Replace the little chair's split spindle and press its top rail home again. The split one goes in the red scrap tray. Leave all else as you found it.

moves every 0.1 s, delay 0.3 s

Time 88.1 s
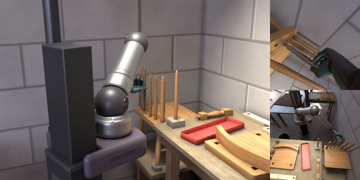C516 R509614675589510544456500590012t516534623i521562625m504561625r488560621l473557609e500538575

R515475429494502512500t497513496i499494498m500497499
R518475427494503513500t499512496r501498499
R519475427494503513500i500495498m500498499
R519475428494503513500t500511497r500499500
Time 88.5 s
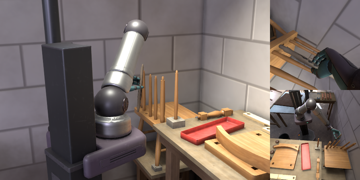C516 R505607657588521542457499590013t512532624i521560625m504560625r487561621l472557609e501525566

R521476428493502514500i500495499
R523478428493502515500
R528480429492501516500t500511497r500498499
R530483434492501516500
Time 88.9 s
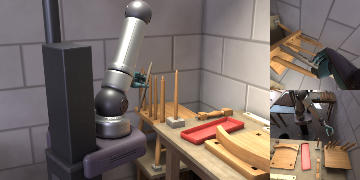C516 R512599631584538538459499591013t512532624i522560625m504560625r488561621l472557609e503507543

R525490451493501513500t501510497
R517496470494501508500e479495469
R511501485496500505500e498499485
R510502490497500504500e510501488
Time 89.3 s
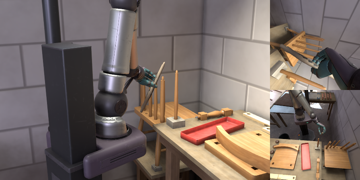C516 R521593608576556534459500591013t513532624i521561625m504561625r487561621l472557609e491494513

R509501491498500504500e515501487
R509498491498500503500e516502485
R508498491498500503500e513502485
R508498491499500503500t502510497r500499500l499500500
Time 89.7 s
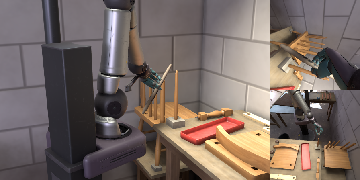C516 R525594601572563531460502591013t513532624i521561625m504560625r487561621l472557609e487493504

R508499491499499504500
R508499491498499503500
R509499491498500503500
R508499491498500503500
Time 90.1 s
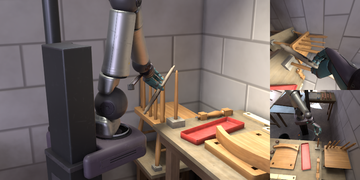C516 R528594599569566529459502591013t514533624i522561626m504560625r487561621l472557609e492493499

R508499491499500504500
R514501490497499506500
R534509487493497512500
R553518486489495519500e552517492
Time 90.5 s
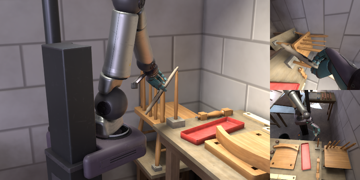C516 R530594596566570528459503591013t514533624i522561626m504560625r487561621l472557609e495494495

R565526488488494523500e558520507
R566529492488493524500e554521525
R566532495487493524500e552524539
R568534495486494524500e553530551
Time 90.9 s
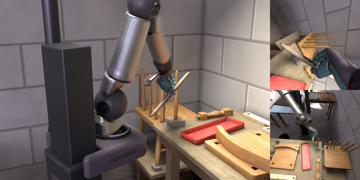C516 R543598591553582523455504589013t514533624i522561626m504560625r487561621l472557609e506498490

R569537496485494525500e553539560
R569537496486495524500e552550564
R561534498487495522500e546556561
R551528498489496518500e538557553
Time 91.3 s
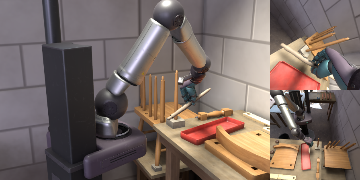C516 R566610590524596512446503584013t514533624i522561626m504560625r487561621l472557609e526507501

R538520499491497513500e528550541
R527514499494498509500e519541530
R515507499497499505500e510525518
hold
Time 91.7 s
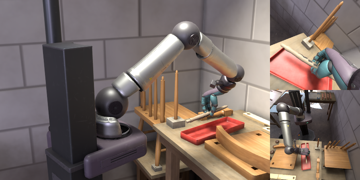C516 R586623589497600498441500581013t514533624i522561626m504560625r487561621l472557609e543525523

Rt502510498i499493498r501498500l501500500
hold
hold
hold
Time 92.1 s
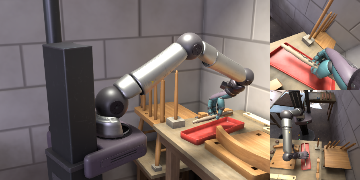C516 R591625589491599494440500580013t514533624i521561626m504560625r487560621l472557609e548536531

hold
hold
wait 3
R500506500500499500500e501507507
R501514500500498500500e501512513
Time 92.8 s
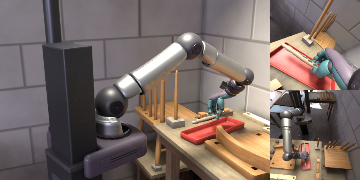C516 R591625589491599494440500580013t515533624i521561626m504560625r488560622l472557609e548536531

R502525500499497500500e502519520
R503531500499497500500e503523523
R502531500499497500500e503523521
R501527500e503520515
R500520499
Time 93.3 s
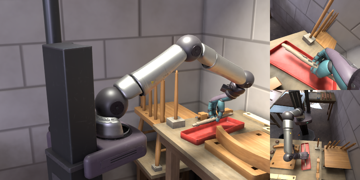C516 R591630589491599493438500579013t515533624i521561626m504560625r488560622l472557609e548539534

R500514499
Rt502510497i500492497m501499500
hold
hold
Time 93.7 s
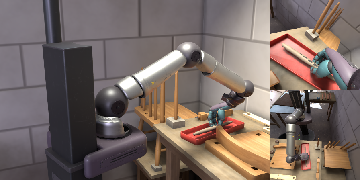C516 R592640589491599492436500577013t515533624i521561626m504560625r488560622l472557609e549546540

R499501499
hold
Rt502508498i499495499
Rt500503499i500498499
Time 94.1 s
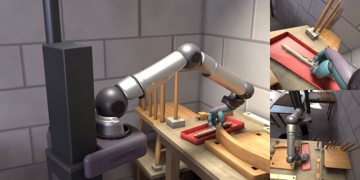C516 R592642589491599492436500577013t515532624i521561625m505560625r488559622l472557609e549547540

Rt500499500i500501500m500501500r500501500l500501500
Rt500497500i500503500m500504500r500504500l500504500
Rt500495500i500505500m500506500r500506500l500506500
Rt500490500i500509500m500512501r500511500l500510501
Rt500490500i500507500m499513501l500510501
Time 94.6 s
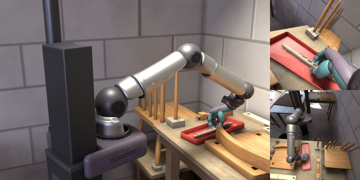C516 R592642589491599492436500577014t515531625i521562625m505560625r488559621l473557609e549547540

Rt500491499m499512501l500510500
Rt500496500m499509502
Rt500501500
Rt500503500r499500500
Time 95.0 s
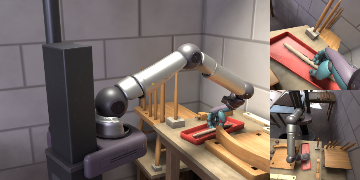C516 R592642589491599492436500577031t515523625i521570625m505568624r488569622l473567610e549547540

hold
Rt500502500m500504502
hold
Rm500503502
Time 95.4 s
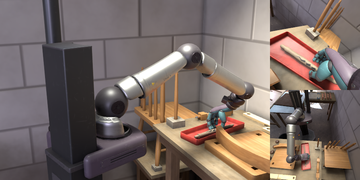C516 R592642589491599492437500577036t515521624i521571625m504573624r488571622l473573609e549547540

Rm500503502
R499499500
R499491500m500503502
R497480499
R489465498502501496500m500499500
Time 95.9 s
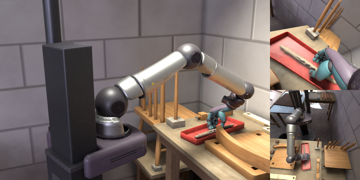C516 R592642589491599492437500577034t515523624i521571625m504572625r487571622l473573609e549547540

R479455496503502492500m500496499
R465453494506503486500
R454457492507504481500e445423476
R445460490508505478500e434424467
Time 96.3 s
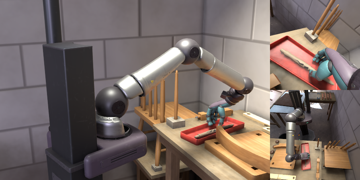C516 R591634589493600494437501578035t515523624i521571625m504574627r487571622l473573609e547542539

R439460489509506476500
R437462489510506475500
R437463491510506475500
R441469494510506475500
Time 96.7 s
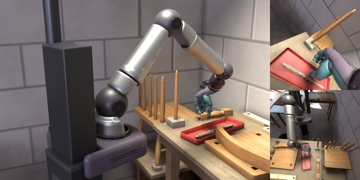C516 R576618587517599502442508581033t515523624i521571625m504571626r487571622l473573609e529515532

R447474498510506475500
R459483501509505479500
R473490501506503485500
R484495502504502490500
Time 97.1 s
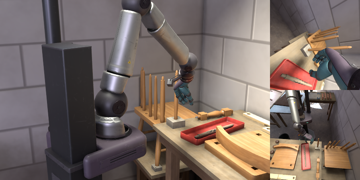C516 R555605585547588512452513587033t515523624i521571625m504571626r487571622l473573609e501497516

R488497503504502492500
R488497504504502492500
R488497503504502492500
R487498503504501493500
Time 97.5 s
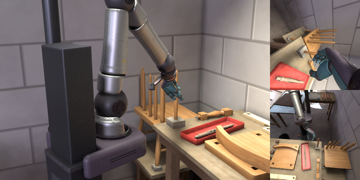C516 R546601586563576516459515590033t515523624i521571625m504571626r487571622l473573609e487493508

R488499504504501493500
R489500506504501492500
R490500506504502491500
R491500506504502491500
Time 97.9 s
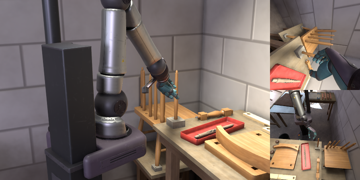C516 R542600588570569519462514591033t515523624i521571625m504571626r487571622l473573609e484493506

R491500505504503491500
R489502509506503488500e500502520
R485505516509504483500
R482510523512505478500
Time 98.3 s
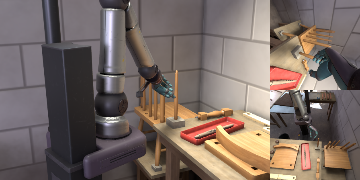C516 R538600590577561521465513593033t515523624i521571625m504571626r487571622l473573609e483493508

R483514527513506476500
R485516528513505477500
R488515526511504479500
R491513522509503484500
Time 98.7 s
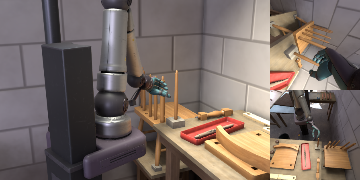C516 R533602597588541523472509595033t515523624i521571625m504571626r487571622l473573609e484494520

R494510516507502488500
R496506510505501492500
hold
R499501501
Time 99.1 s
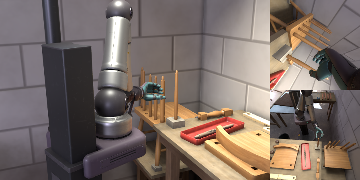C516 R530606606596516521478503598033t515523624i521571625m504571626r487571622l473573609e485506548

hold
hold
hold
hold
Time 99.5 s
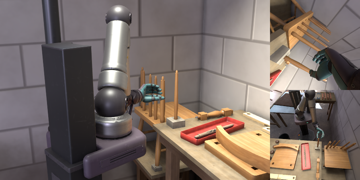C516 R529607608597510521479501598033t515523624i521571625m504571626r487571622l473573609e484511555

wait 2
R505499499
R511499500
R519499502501501500500
R524499503
R528500504
R529500504
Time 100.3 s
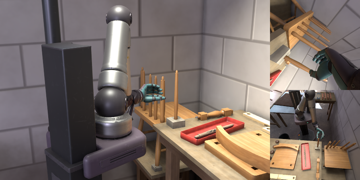C516 R531607609597511521479501598033t515523624i521571625m504571626r487571622l473573609e485511556

R527500504
R522499503
R517499502
R512499501
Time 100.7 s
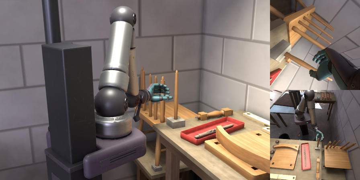C516 R540607610597510520479500598033t515523624i521571625m504571626r487571622l473573609e488512556

R507499500
hold
hold
hold
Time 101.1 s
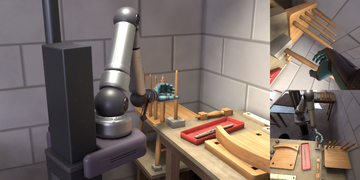C516 R547607612597510521479500598033t515523624i521571625m504571626r487571622l473573609e491513556

Rt500504500i500495500m500494499r500495500l500495500
hold
Rt500504500i500495500m500494500r500495500l500495500
Rt500504500i500495500m500495500r500495500l500495500
Rt500504500i500495500m500495500r500495500l500495500
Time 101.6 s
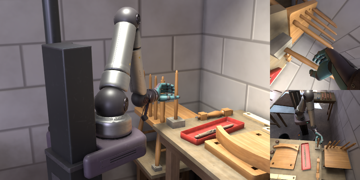C516 R547607612597510521479500598029t515524624i521569625m504568625r487569622l472571609e492513556

Rt500504500i500495500m500495500r500495500l500495500
Rt500504500i500494500m500495500r500495500l500495500
Rt500499500i500494500m500495500r500495500l500495500
Rt500503499i500498499m500499499r500495500l500494500
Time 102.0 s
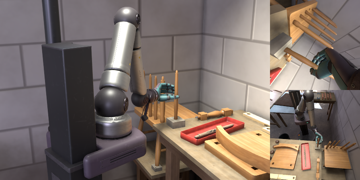C516 R547607612597510521479500598018t515529624i521562626m504562625r487563622l472565609e492513556

Rt500509498i499498499l500496500
Rt501513496i499498498
Rt501512497m500499499r501498499
Rt501512497i500495498m500496499r501497499l500499500
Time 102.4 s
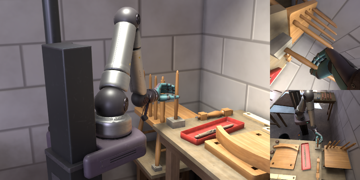C516 R547607612597510521479500598016t515528625i521559626m504559625r487557622l472558609e492513556

Rt500510498r501496498
Ri500495499
Rm500497499
Rt501511497r500498499
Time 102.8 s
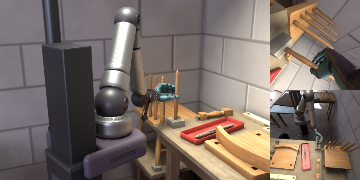C516 R547607612597510521479500598014t515530624i521560625m504559625r487558622l472557609e492513556

hold
Rl500501500
hold
hold
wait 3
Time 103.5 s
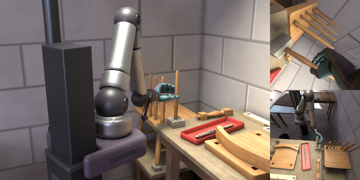C516 R547607612597510521479500598014t515530625i521559625m504559625r487558622l472557609e492513556

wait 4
R500492499
R499485499
R493476501
R484474504500498500500
R467479510500497500500
R454490516499496500500
R446499525498495500500i500496499
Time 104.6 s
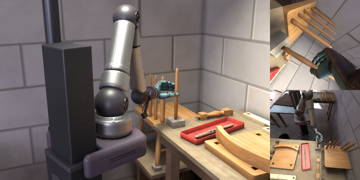C516 R547603612597510520479500598014t515530625i521559625m504559625r487558622l472557609e490510552

R446504532498494500500
R452507539498494500500
R460511544498494500500t499510497
R467513550498494500500
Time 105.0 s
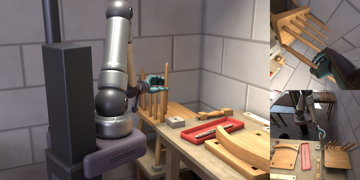C516 R530599619596511526474502597014t516530624i521560626m504559625r487557621l472557609e482507550

R471515552498494500500
R473516554498494500500
R474516554498494499500
R474516554499494499500
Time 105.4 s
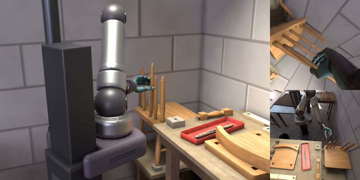C516 R517602634594511531468504595014t516530624i521560626m504559625r487557621l472557609e479511556

R476516554499494500500
R486516554499494500500
R499515551498495500500
R515513541499496500500e513526519
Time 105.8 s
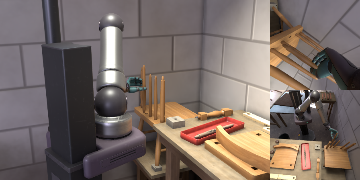C516 R508608654592511537462507592014t516530624i521561626m504559625r487557621l472557609e475520565

R524510529
R526506517
R521503509
R512501503
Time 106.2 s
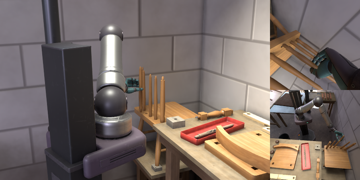C516 R505614672590512542457509590014t516530624i521561626m504559625r487557621l472557609e475531574

hold
R501499499
hold
hold
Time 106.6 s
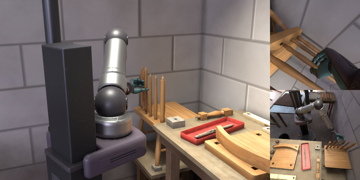C516 R512616677590512543456508589014t516530624i521561626m504559625r487557621l472557609e480534576

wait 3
R500500499
R499502499500500499500
R499503500
R499503500499500499500
R500502499
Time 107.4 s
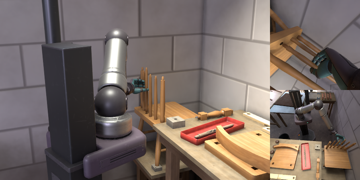C516 R513617678589512543456508589014t516530624i521561626m504559625r487557621l472557609e480534576

R500503498
R500504498
R500505499
R500503499
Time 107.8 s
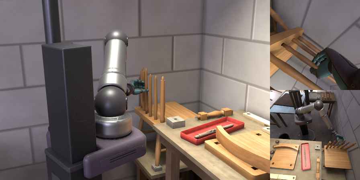C516 R513618678590512543456510589014t516530624i521561626m504559625r487557621l472557609e480536577

hold
R500498498
hold
hold
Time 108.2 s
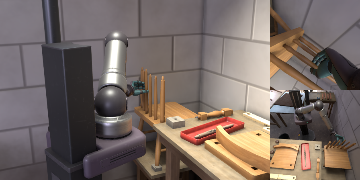C516 R513619678590511543456510589014t515530624i521561626m503559625r487557621l472557609e480537578

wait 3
Rt500513497i500492498l500498500
Rt502528489i499484494m501493497r501497499
R499499499t505542479i498476489m501489495r501495498
R499501499t505542477i498475488m501488494
R499503499m501487494
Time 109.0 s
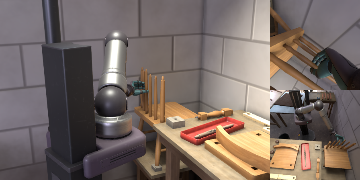C516 R513619678590512543456510589014t516531624i521560626m503559625r487557621l472556609e480536577

R500506498500500500500
R500508498i496475488
R500509498t504541478r501494498
R500510498
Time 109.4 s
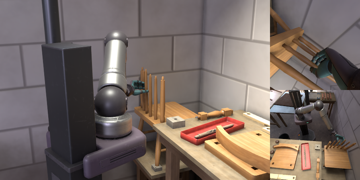C516 R513619678590511543456509589012t517532624i524560626m504558625r488557621l472555609e479537578

R500510498
R500511498
R500512498
R499513497
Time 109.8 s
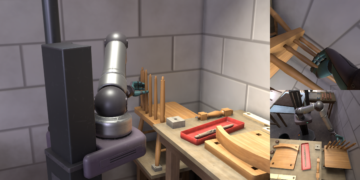C516 R513620678590511543456509589012t515532624i521560626m504559625r488557622l472555609e479538578

R500499499500500500500
R500497498
hold
R500497498500500500500
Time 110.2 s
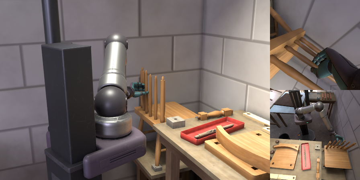C516 R513622678590510543456509589012t514532624i520560626m504559625r488558622l472555609e479539579

hold
hold
Rt506542477i499474488r500493497
R499499498500500501500t507544475i499473487m500486493
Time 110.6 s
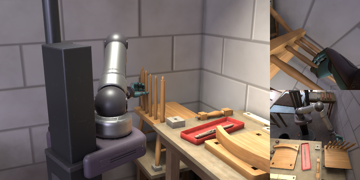C516 R513622678590511543456509589012t516532624i521560626m504559625r488557622l472555609e479539579

R499500498
R499502498
R500504499
R500506499
R500508499
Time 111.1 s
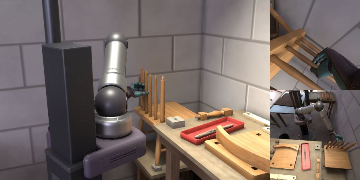C516 R513622678590512543456510589012t516533624i520560626m503558625r487557621l472555609e479538578

R500510498500500500500
R499511498
R499513498
R500514498
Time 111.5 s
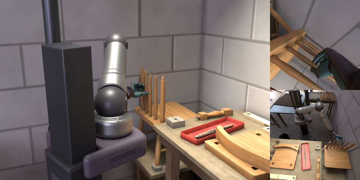C516 R513622678590511543456509589012t514532624i519560626m503558625r487557622l472555609e479539579

R500514497
R500514497
R500514497
R500500499500500500500t508545474
